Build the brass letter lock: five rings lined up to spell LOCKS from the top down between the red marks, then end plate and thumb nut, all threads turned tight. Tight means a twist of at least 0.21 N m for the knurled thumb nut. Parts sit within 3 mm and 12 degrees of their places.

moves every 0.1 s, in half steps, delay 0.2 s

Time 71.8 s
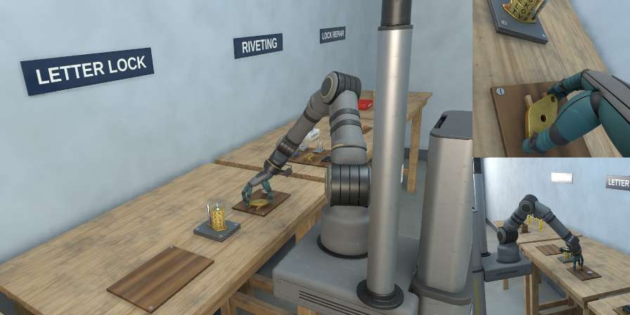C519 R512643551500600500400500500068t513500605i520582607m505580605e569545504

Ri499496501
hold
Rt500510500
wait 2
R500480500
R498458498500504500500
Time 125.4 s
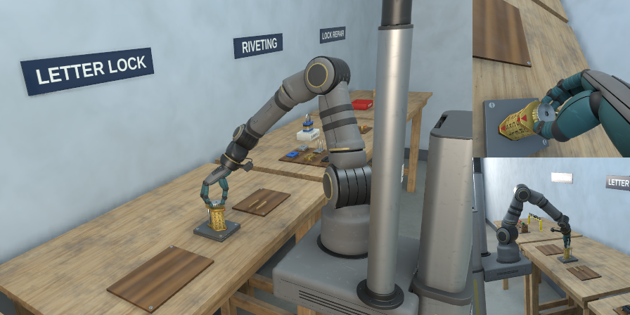C519 R479624514501600499400501495023t512521604i520557605m505557605e555531481

R500500504500556502500t501511497i499494498m500495498
R500500504500548502500t501510498
R500500502500544500500t501511497
R500500502500544500500t501512497
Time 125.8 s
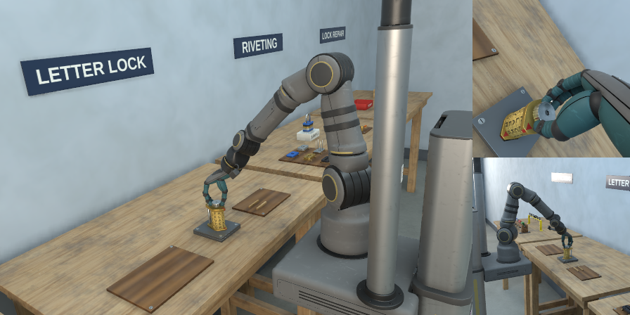C519 R479624515500600500410500543023t512522604i520558605m505558605e554528471

R500500502500546500500t500508498i499496499m500496499
R500500504500554500500e484502479
R500498504500562500500t501509498i499495499
R500498506502568500500t501510498i499494499m500494499
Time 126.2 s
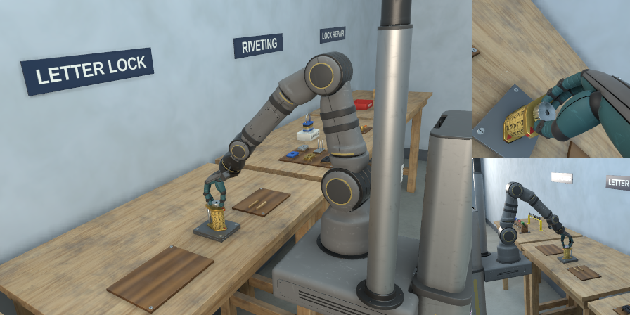C519 R479624514500600499422501563023t512522604i520558605m505558605e552528467

R500498506502576500500t501511497i499493499
R500498506502596500500
R500500504502618500500t501508498i499496499m499496499
R500500502502634500500
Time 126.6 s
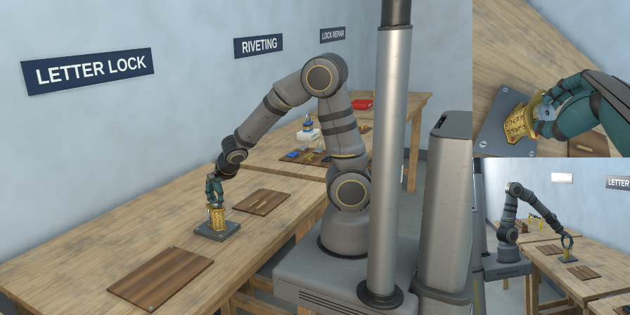C519 R479624514500600499449501586023t512522604i520557605m506558605e549529465

R500500502502640500500
R502500500502642500500t502511497
R502500500500642500500t502512497i500496499m500496498
R502500500500642500500t502513497i499495499m500495498
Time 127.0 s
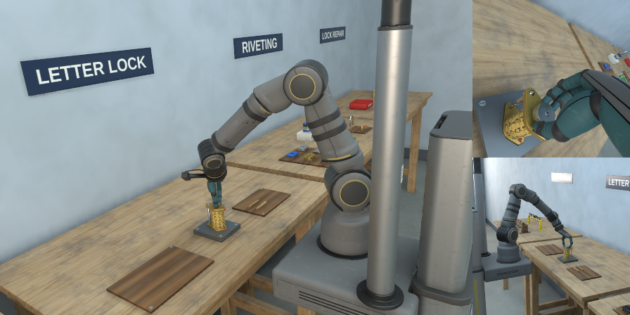C519 R479624515500600500515500599023t512521604i520557605m505557605e537532464

R502500500500632500500
R502500500500594498500i499495499
R500500500498552500500
hold
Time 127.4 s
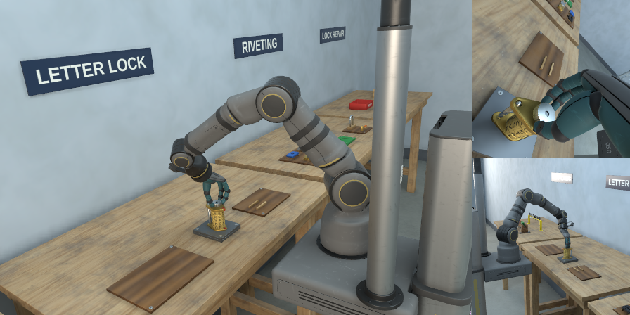C519 R479624515499600501580500560023t512521604i520557605m505557605e522541466

hold
R502500502500502500500
hold
hold
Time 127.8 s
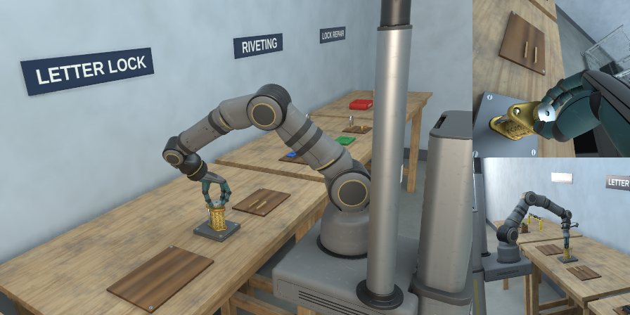C519 R479624515500600500591500541023t512522604i520557605m505558605e519545467

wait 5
Rt502509498i499496499m500496499
Rt500503500i500499500m500499500
Rt500499500i500501500m500501500
R502500502t500499500i500502500m500502500
R502500502t500499500i500502500m500502500
Rt500498500i500503500m500503500
Rt501495500i500505500m500504500
Rt501495500
Rt501497500
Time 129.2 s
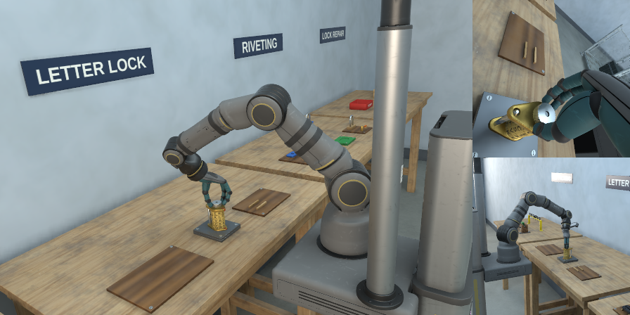C519 R479624515500600500592500540028t511519605i520559605m505560605e519545468

Rt501499500
R500500502500490500500
R500500502500452500500
R500498502500410500500
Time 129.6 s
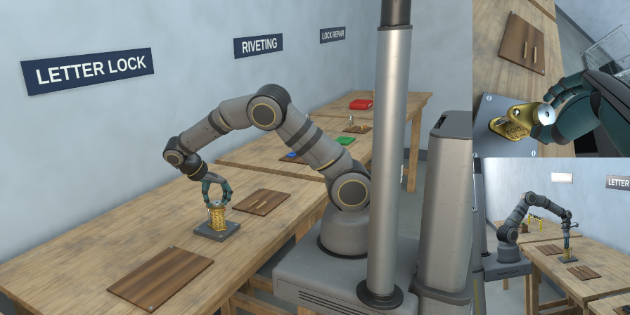C519 R479624515500600500592500540036t512515605i520563605m505563605e519545468

R502498500500378500500m501500500
R502498500500364500500
R500500498500360500500
R500500498500360500500
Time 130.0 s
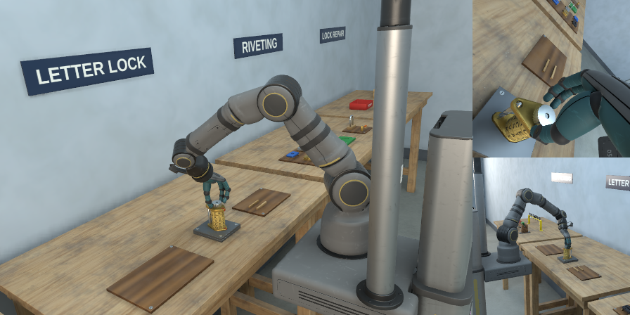C519 R479624515500600500563500578036t512515605i520564605m505563605e525540465

R500500498500360500500
R500500498500364500500
R500500498500382500500
R500500498500402500500
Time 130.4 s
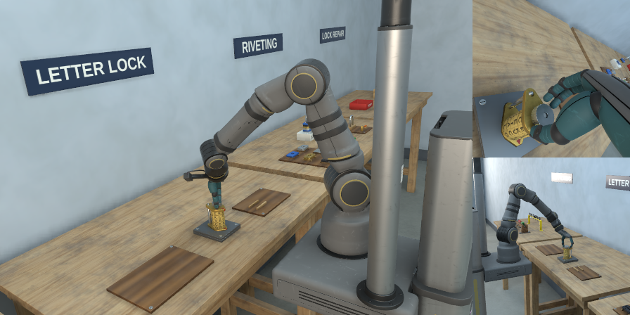C519 R479624515500600500490500600036t512515605i520564605m506563605e540531463

R500500500498416500500
R500500500498426500500
R500498502500438502500
R500496504502448502500
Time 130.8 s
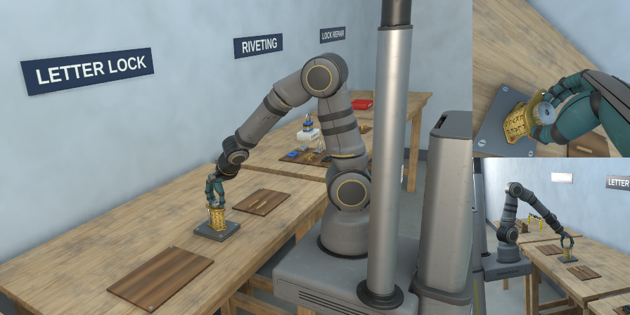C519 R479625514501600499439501579036t512515605i520564605m506563605e550529465

R500498506502454502500
R500498504502456500500
R500500504500458500500e512502529
R498498502500458500500
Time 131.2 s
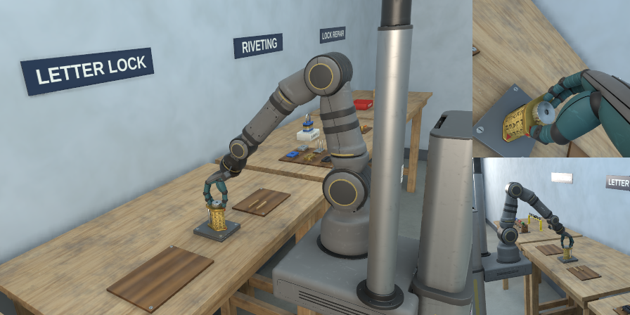C519 R479625515500600499418501558036t512515605i520564605m506563605e552528467

R498498502500442500500
R496496502500418502500
R498496502500410504500
R498496504500430504500
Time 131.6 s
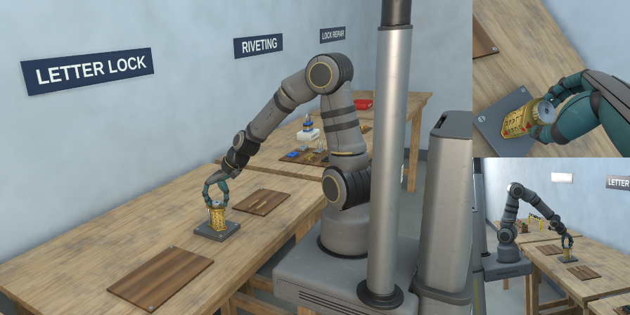C519 R480625515501600500406501534036t512515605i520564605m506563605e554529471

hold
hold
Rt500504500i500496500m500496500
Rt500510500i500490500m500490500
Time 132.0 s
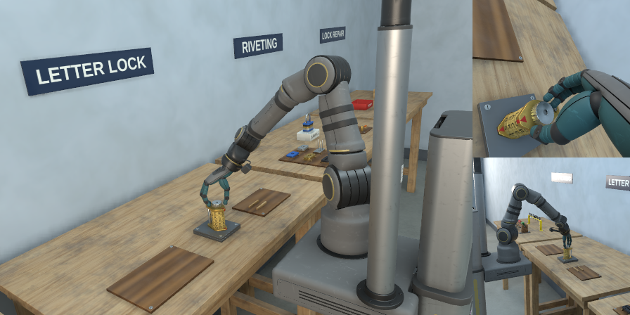C519 R479624515500600500400500499036t512515605i520564605m506563605e554530479

Rt500505500i499498500m500498500
Rt501513497i499494499m499494498
Rt502521493i498491497m499492496
Rt502524491i499487496m499489495
R500500502500512500500t502522492m500490496
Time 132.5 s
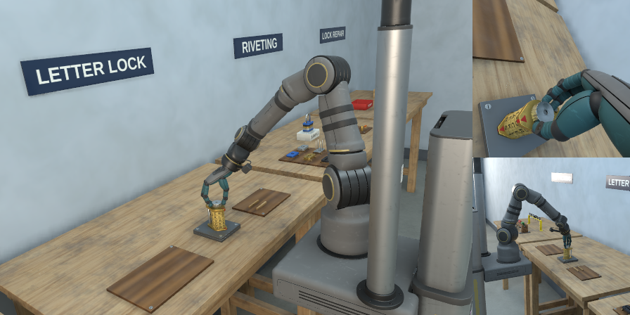C519 R479624515500600500400500498024t513522604i520559605m505558605e554531479

R498500500500546500500t502523492i498486496m500489496
R500500500500576498500
R500500500500580500500
R500500502500566500500
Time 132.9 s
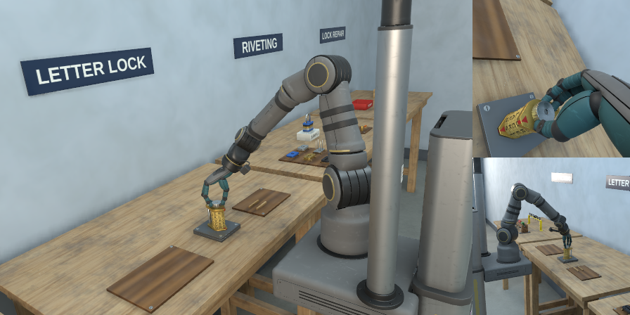C519 R479625515500600500401500510022t512523604i521557605m505556604e554530478

R500500502500552502500
R500500502500544502500
R500500502500542502500
R500500502500542500500
